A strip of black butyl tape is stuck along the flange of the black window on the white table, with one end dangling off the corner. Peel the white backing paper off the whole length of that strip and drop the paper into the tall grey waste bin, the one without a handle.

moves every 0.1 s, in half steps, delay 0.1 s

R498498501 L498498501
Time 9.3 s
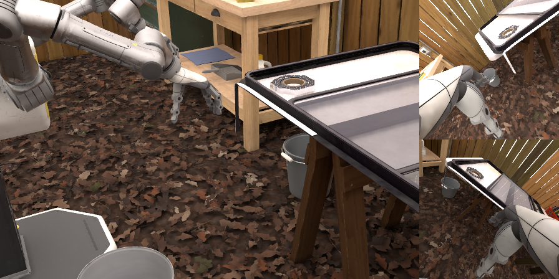C527 R488636557500600500590500544104t509490633i525612635m507613635r489613631e394552512 L453642679500600500410500456104t509510633i525388635m506387635r489387631e393593747

Li499500500m500502500
Li497500500m499521498r500511501
Li494500500m499547484r499545493
Li493500500m500558458r499563468
Lm501542454r500554443
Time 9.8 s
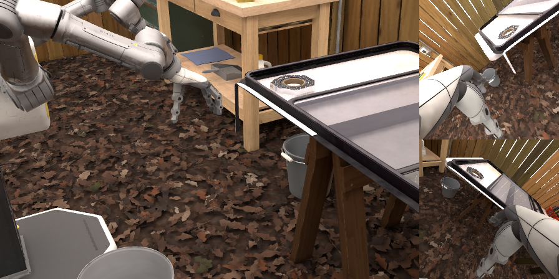C527 R488636557500600500590500544104t509490633i525612635m507613635r489613631e394552512 L454642679500600500410500456088t509510633i520388635m505424626r488418629e393593747

Li497500500m501518467r501525449
Lr501504473
Lm500501493r501499492
Lm500500495
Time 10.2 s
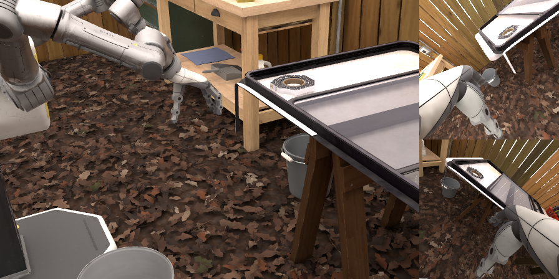C527 R488636557500600500590500544104t509490633i525612635m507613635r489613631e394552512 L454642679500600500410500456073t509510633i516388634m506453585r489456573e393593747

Ri499500500m500498500
Ri497500500m499479498r500489501
Ri494500500m498453484r499455493
Ri493500499m500442458r499437468
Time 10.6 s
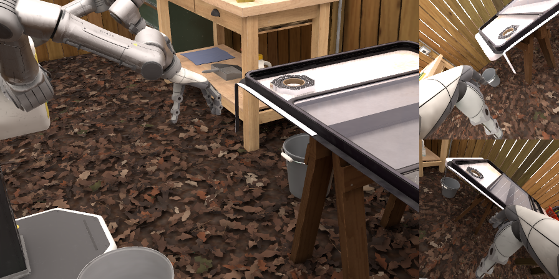C527 R488636557500600500590500544100t509490633i523612635m506599634r489606632e394552512 L454642679500600500410500456073t509510633i516388634m506453580r489456572e393593747

Rm501458454r500447443
Rm502482467r501475449
Rr501494476
Rm500499493r501499493
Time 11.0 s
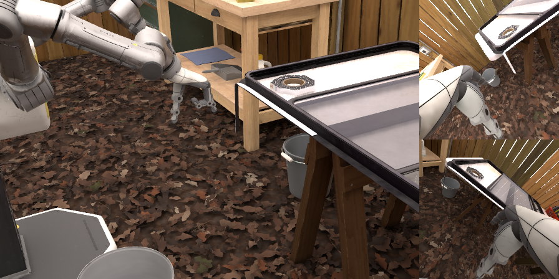C527 R488636557500600500590500544074t509490633i517612634m506547586r488543575e394552512 L454642679500600500410500456073t509510633i516388634m506453580r489456572e393593747

Rm500500495r501501497
R502500504503500497500t501505501i500491502 L502504499502502499500t501495501i500507501
R515504513509500491500t501508501i499488502 L512514497507506501500t501492501i500511501
R528512523516498486500t502511500i500486501 L524528494514512502500t502489501i500512501
